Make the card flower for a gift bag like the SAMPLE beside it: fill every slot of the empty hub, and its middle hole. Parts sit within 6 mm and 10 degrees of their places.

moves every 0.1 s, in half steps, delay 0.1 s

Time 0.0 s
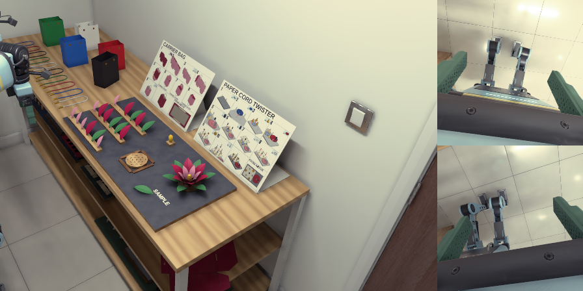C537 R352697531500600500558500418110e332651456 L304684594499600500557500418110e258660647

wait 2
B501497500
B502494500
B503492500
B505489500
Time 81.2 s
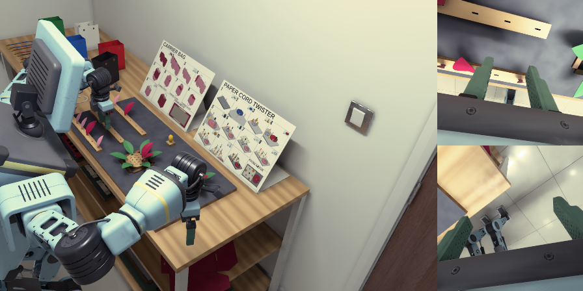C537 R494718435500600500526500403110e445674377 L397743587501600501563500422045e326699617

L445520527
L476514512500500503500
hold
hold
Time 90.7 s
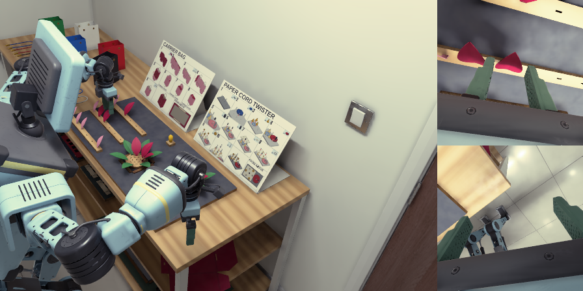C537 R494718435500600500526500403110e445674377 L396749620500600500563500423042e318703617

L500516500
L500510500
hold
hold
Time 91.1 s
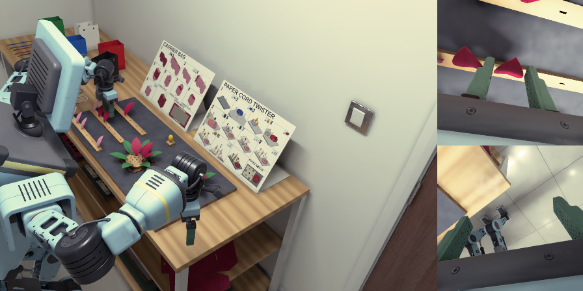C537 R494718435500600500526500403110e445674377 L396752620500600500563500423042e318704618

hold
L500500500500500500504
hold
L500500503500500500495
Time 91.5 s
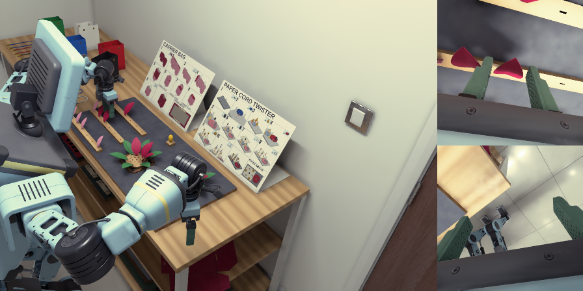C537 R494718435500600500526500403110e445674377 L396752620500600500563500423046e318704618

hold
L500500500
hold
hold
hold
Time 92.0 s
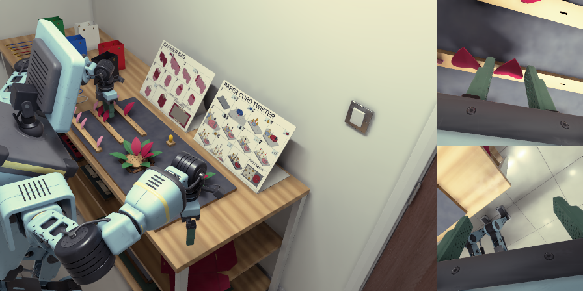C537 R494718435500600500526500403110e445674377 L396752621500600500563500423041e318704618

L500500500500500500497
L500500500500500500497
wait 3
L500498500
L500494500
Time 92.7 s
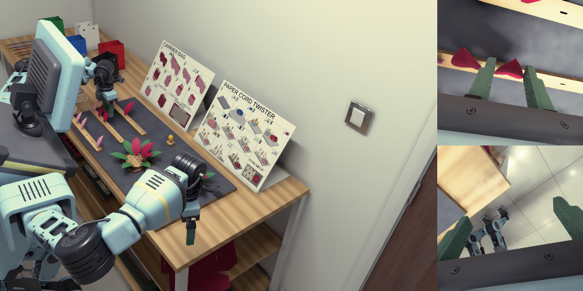C537 R494718435500600500526500403110e445674377 L396752621500600500563500423038e318704618

L500486500
L500476500
L500468500
L500472500
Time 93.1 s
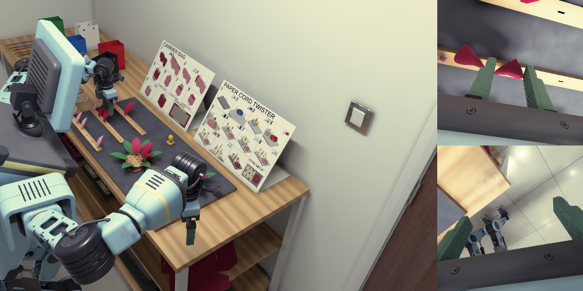C537 R494718435500600500526500403110e445674377 L396749621500600500563500423038e318703617

hold
hold
hold
L507482486500488500500
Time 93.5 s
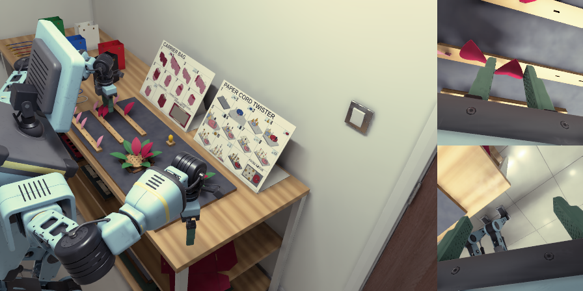C537 R494718435500600500526500403110e445674377 L396746621500600500563500423038e319702617

L514464470500472500500e516478497
L524460444500448500500e529464494
L533470424500428500500e536466494
L539482414500416500500e546474493
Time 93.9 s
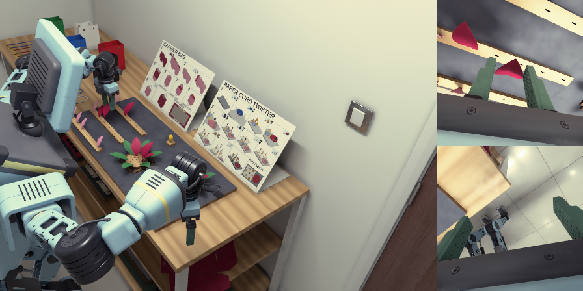C537 R494718435500600500526500403110e445674377 L399740614501600500578500438038e322698617

L541492415500414500500e555478491
L540500413500412500500e558480489
L542502412500412500500e558478486
L540500413500412500500e560474482
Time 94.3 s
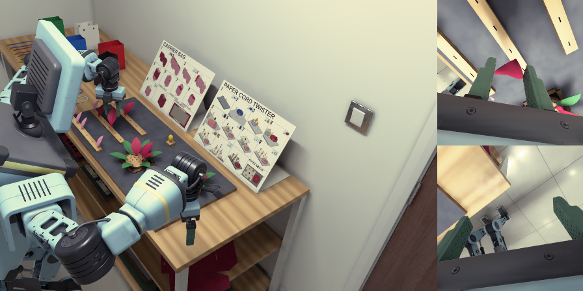C537 R494718435500600500526500403110e445674377 L407738596500600501600500495038e333693615

L542502412499412498500
L540504410500410500500
L542516409500408500500
L542534409500408500500e573482463
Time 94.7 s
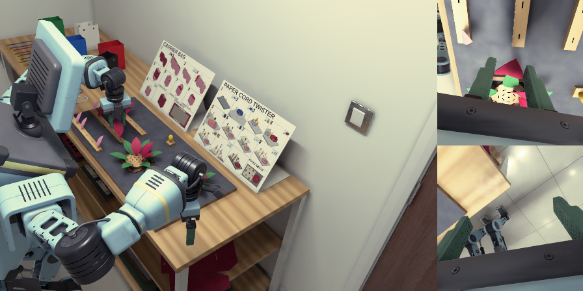C537 R494718435500600500526500403110e445674377 L416738577499600502582500557038e347688610

L535542422500424500500e562490468
L525534449500446500500
L514522473499470498500
L505510491499488498500
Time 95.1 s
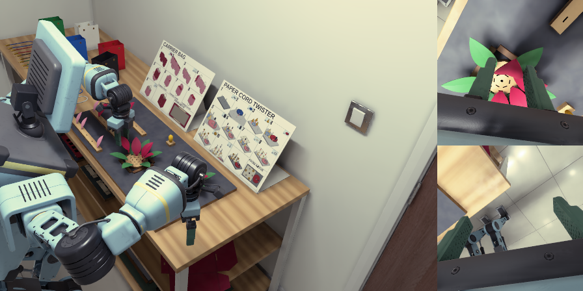C537 R494718435500600500526500403110e445674377 L423745561497600502541499591038e361686604

hold
hold
L504504499
L507510496
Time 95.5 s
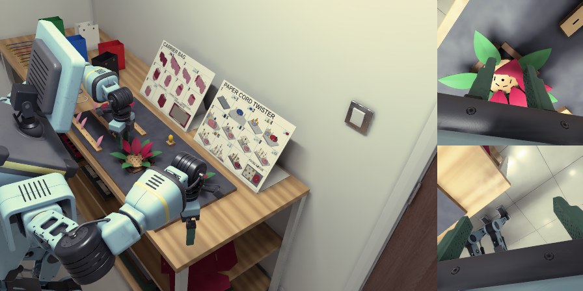C537 R494718435500600500526500403110e445674377 L424747559498600501536500593038e362686603

L506512498
L503510500
L500506500
L497506500
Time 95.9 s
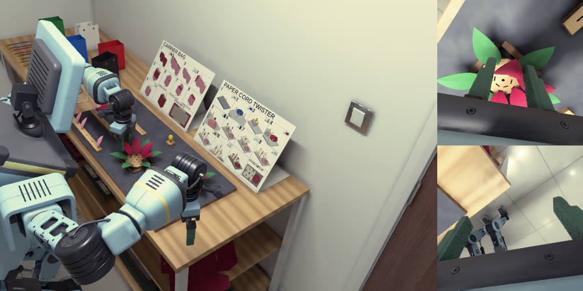C537 R494718435500600500526500403110e445674377 L425749559498600501536500593038e363687603

L497506500
L498506501
L500506500
L500506500
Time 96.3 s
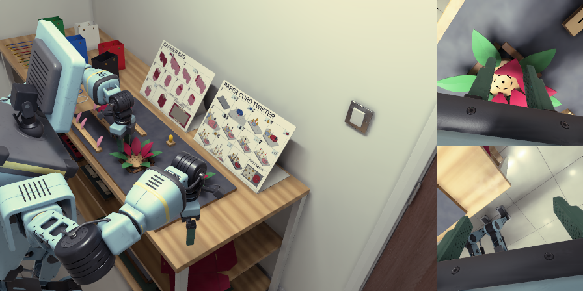C537 R494718435500600500526500403110e445674377 L425750559498600501536500593038e363688603

hold
hold
hold
L500504500
L500506500
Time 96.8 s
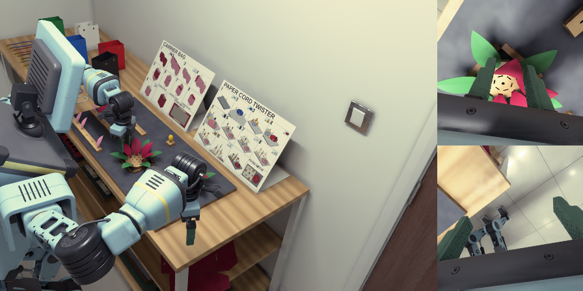C537 R494718435500600500526500403110e445674377 L425751559498600501536500593038e363688603

L500508500
L500504500500500500504
L500502500
hold
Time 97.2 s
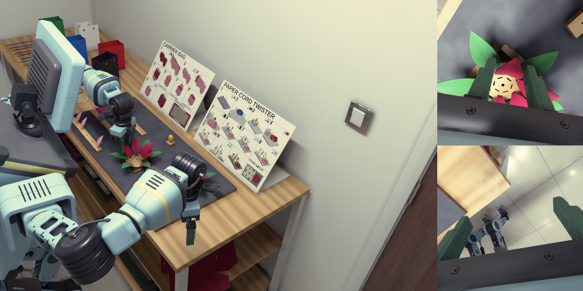C537 R494718435500600500526500403110e445674377 L425752559498600501536500593042e363689603

hold
L500496500
L500482500
L500464503500502500503
L499456514500512500500
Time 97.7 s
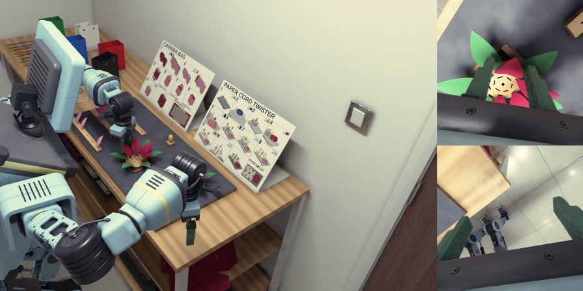C537 R494718435500600500526500403110e445674377 L425751559498600501536500593042e363688603

L497458534500526500500
L493474568500550500500
L490492596500572500500
L488500608499582498500
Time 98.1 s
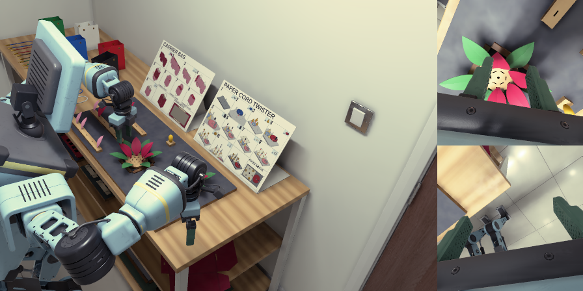C537 R494718435500600500526500403110e445674377 L424743567498600502554500584045e358687605

L488502608500584500500
L488500608500584500500
L488500605500584500500
L489500604500582500500
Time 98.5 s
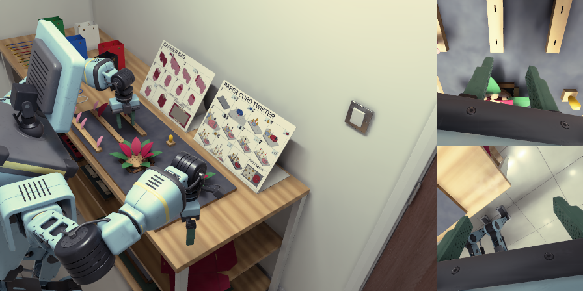C537 R494718435500600500526500403110e445674377 L422743590499600501593500538045e348693612

L489500604502582499500e472510510
L488500603502582499500e478508508
L488500603500582500500e491508505
L490506601501580502500e494510502
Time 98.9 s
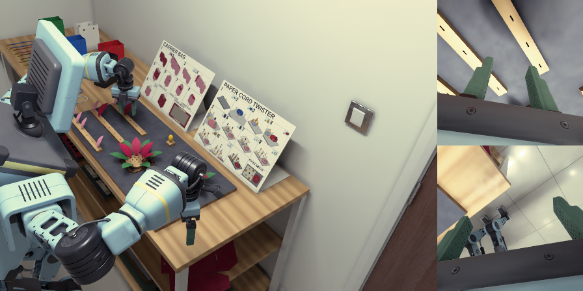C537 R494718435500600500526500403110e445674377 L419743612501600501598500479045e341696614

L490512601501578502500
L491516584500568500500
L494518559502548499500
L497514531503528500500
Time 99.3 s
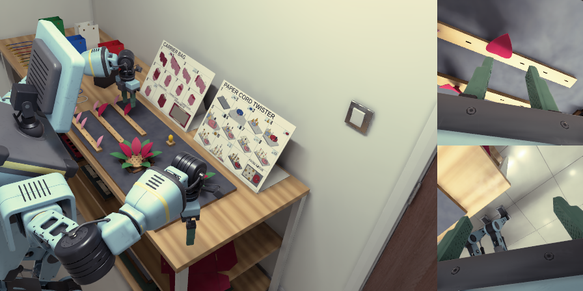C537 R494718435500600500526500403110e445674377 L417745633500600499572500431045e342699614

L499506511
hold
L500500500
hold
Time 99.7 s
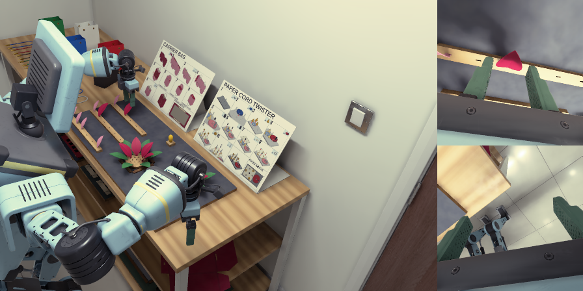C537 R494718435500600500526500403110e445674377 L416747637500600500563500422045e342700614

L500506500
L502516499
L500522500
L500522500500500500496
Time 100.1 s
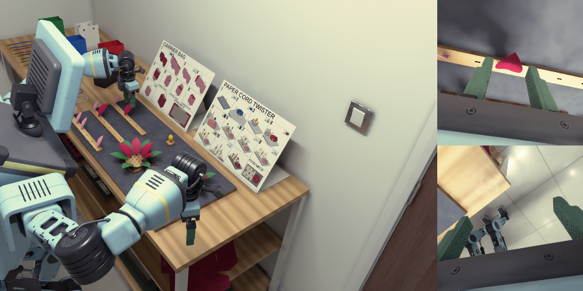C537 R494718435500600500526500403110e445674377 L416749637500600500563500422045e342701615

L500518500
L500512500
L500506500
hold
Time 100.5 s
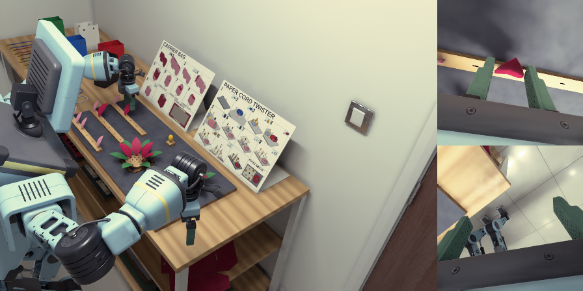C537 R494718435500600500526500403110e445674377 L416752637500600500563500422041e342702615

L500502500
hold
hold
hold
L500500500500500500497
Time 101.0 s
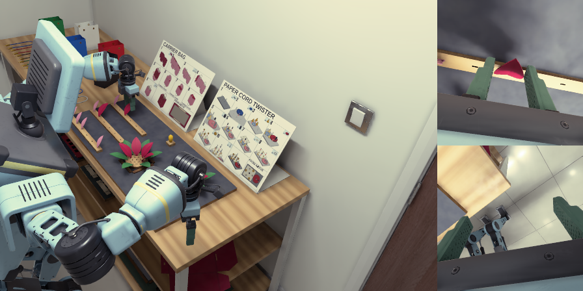C537 R494718435500600500526500403110e445674377 L416753637500600500563500422041e342702615

hold
hold
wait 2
L500498500
L500496500
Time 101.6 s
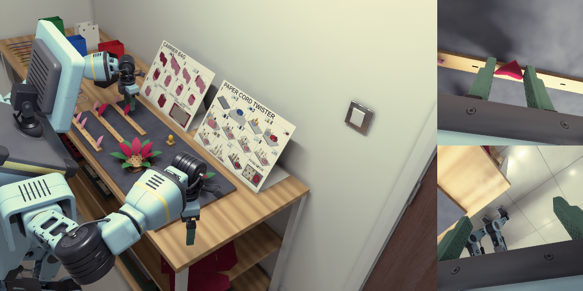C537 R494718435500600500526500403110e445674377 L416753637500600500563500422038e342702615

L500490500
L500482500
L500470500
L500466500
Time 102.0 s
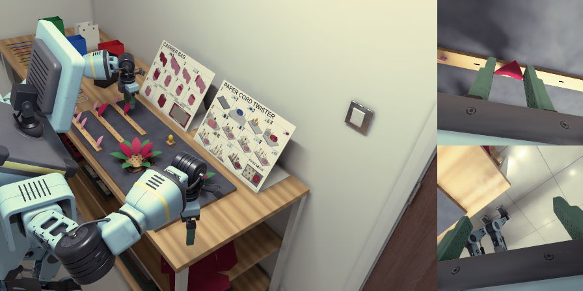C537 R494718435500600500526500403110e445674377 L416750637500600500563500422038e342702615

L499478498
hold
hold
L502498499500498500500
L503482487500488500500
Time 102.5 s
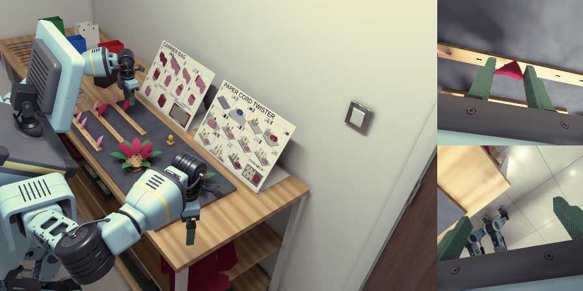C537 R494718435500600500526500403110e445674377 L416746637500600500563500422038e342700615

L504462471500472500500
L506448444499448498500e496464495
L506444422499426498500e498460494
L507462414498416501500e499468493
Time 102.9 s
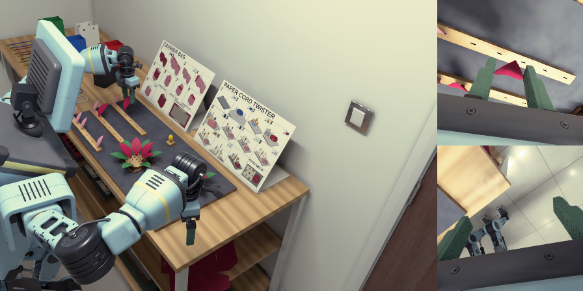C537 R494718435500600500526500403110e445674377 L417739631500600500578500438038e342696614

L510486414498414501500
L510498414498414501500
L509500413498412501500
L508500411497412500500
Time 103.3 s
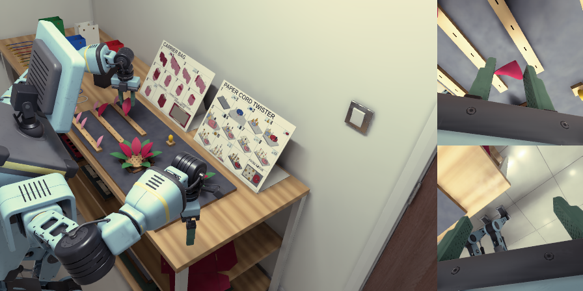C537 R494718435500600500526500403110e445674377 L419734612500600501600501495038e342691613

L510500411497412500500e517478489
L510500411498412501500
L510500411498410501500
L509500410500408500500
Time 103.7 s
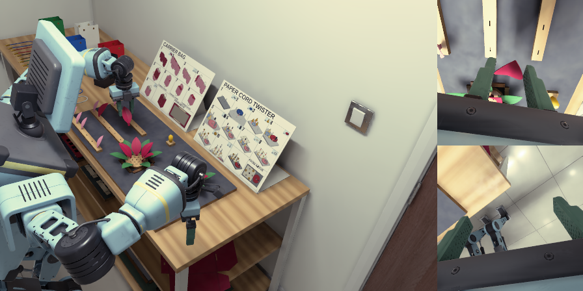C537 R494718435500600500526500403110e445674377 L421734593499600500583501556038e346687610

L511500409499408498500
L511500409497408500500e531468475
L511500409497408500500
L509504407498406501500
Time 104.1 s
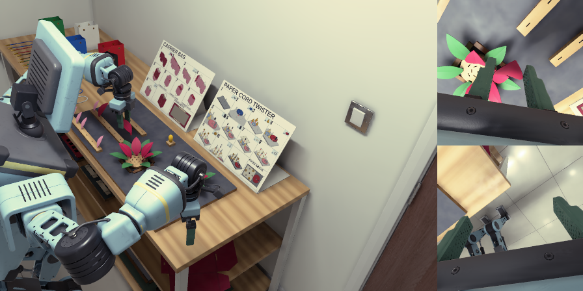C537 R494718435500600500526500403110e445674377 L423734574500600499530501596038e352682606

L511514406498406501500
L512526410499410498500
L509544423499422498500e539482466
L506556441497438500500
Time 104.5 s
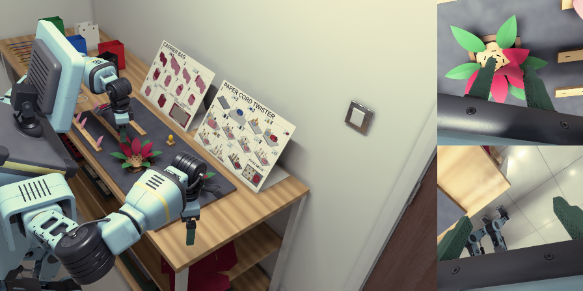C537 R494718435500600500526500403110e445674377 L425737554500600499463501593038e361676599

L503546466498464501500
L501530486500484500500
L500514497
hold
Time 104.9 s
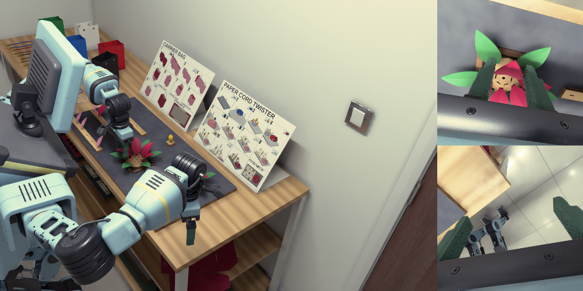C537 R494718435500600500526500403110e445674377 L426746545500600499437501578038e367676595

hold
L504504502
L507510505
L505512503
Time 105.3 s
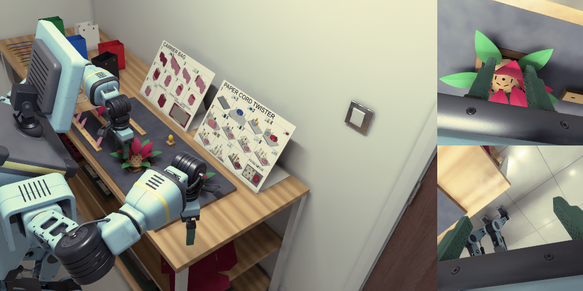C537 R494718435500600500526500403110e445674377 L427747545501600499437501577038e367676595

L501510502
L500508500
L500506500
L499506498
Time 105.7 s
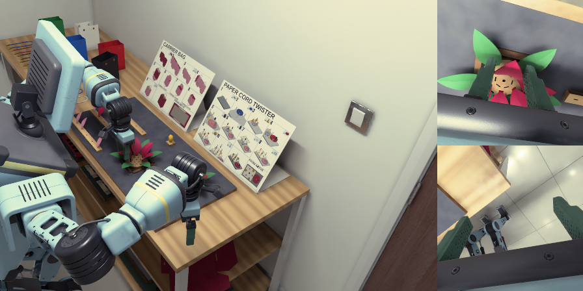C537 R494718435500600500526500403110e445674377 L427749546501600499437501577038e368677595

L499506498
L500506500
L500506500
hold
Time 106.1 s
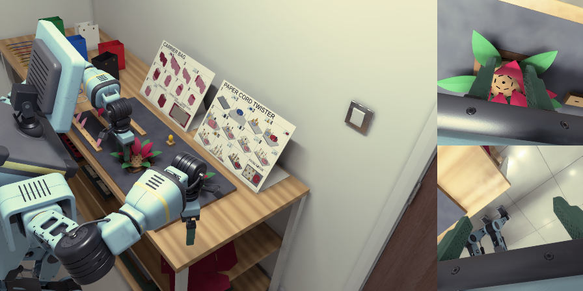C537 R494718435500600500526500403110e445674377 L427751546501600499437501577038e368678595

hold
hold
hold
L500504500
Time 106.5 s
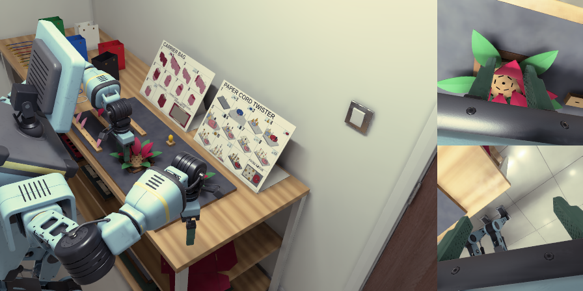C537 R494718435500600500526500403110e445674377 L427751545501600499437501577038e368678595

L500506500
L500506500
L501504502500500500504
hold
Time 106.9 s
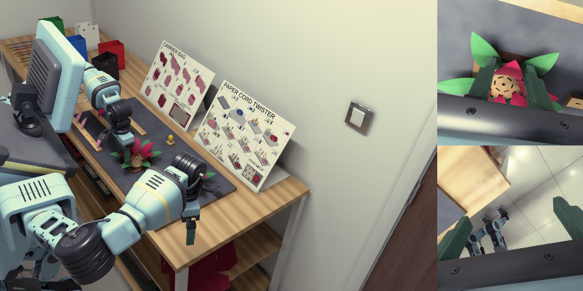C537 R494718435500600500526500403110e445674377 L427752545501600499437501577040e369679595

L500502500
hold
L500496500
L500480500
L498464501500502500503
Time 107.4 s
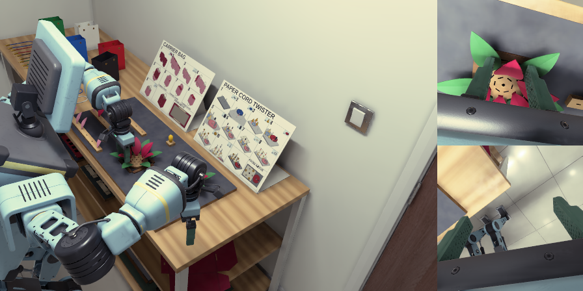C537 R494718435500600500526500403110e445674377 L427752545501600499437501577042e369679595

L493456511500512500500
L487458526500528500500
L476474553500554500500
L465492575500578500500
